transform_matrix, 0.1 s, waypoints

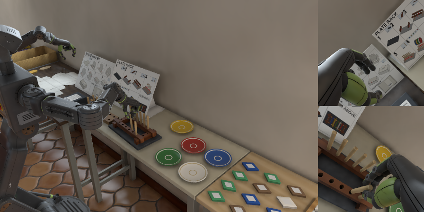R 471 -339 160, -2 0 -100, 100 -7 -2, 4, tips 15 31 124, 24 52 125, 6 48 124, -10 41 60, -22 40 54. L 480 289 347, 17 -5 -98, -95 25 -18, 44, tips 15 -17 124, 24 -76 126, 6 -76 125, -10 -40 66, -22 -39 59. Base. Camera -357 -1463 998, 59 64 -49, 72 -69 -3
right matrix: 0.071 0.997 -0.017 0.471 0.997 -0.071 0.003 -0.339 0.002 -0.017 -1.000 0.160; gripper: 0.004; thumb: 0.015 0.031 0.124; index: 0.024 0.052 0.125; middle: 0.006 0.048 0.124; ring: -0.010 0.041 0.060; little: -0.022 0.040 0.054
left matrix: -0.252 -0.952 0.172 0.480 -0.968 0.248 -0.050 0.289 0.005 -0.179 -0.984 0.347; gripper: 0.044; thumb: 0.015 -0.017 0.124; index: 0.024 -0.076 0.126; middle: 0.006 -0.076 0.125; ring: -0.010 -0.040 0.066; little: -0.022 -0.039 0.059
base: 0.000 0.000 0.000

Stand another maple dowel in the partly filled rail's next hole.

right matrix: 0.071 0.997 -0.004 0.471 0.997 -0.071 0.007 -0.340 0.007 -0.004 -1.000 0.145; gripper: 0.000; thumb: 0.015 0.035 0.123; index: 0.023 0.048 0.124; middle: 0.006 0.047 0.124; ring: -0.010 0.040 0.059; little: -0.021 0.041 0.054
left matrix: -0.258 -0.952 0.167 0.480 -0.966 0.253 -0.050 0.290 0.006 -0.175 -0.985 0.347; index: 0.024 -0.076 0.125; little: -0.021 -0.039 0.060
base: 0.000 0.001 0.000
